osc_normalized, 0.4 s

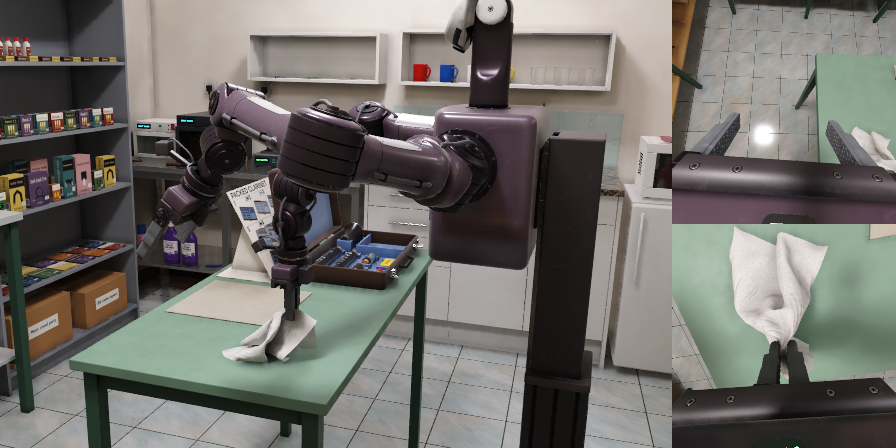R 456 -20 104, 0 0 -100, -3 -100 0, 8. L 549 309 336, 57 0 -82, 0 -100 0, 104. Base. Camera -143 1285 650, 35 -91 -23, -93 -36 2

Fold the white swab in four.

[-0.222, 0.008, -0.217, 0.000, 0.000, 0.000, 0.89, 0.000, 0.000, 0.000, 0.000, 0.000, 0.000, -0.89, 0.000, 0.000, 0.000]
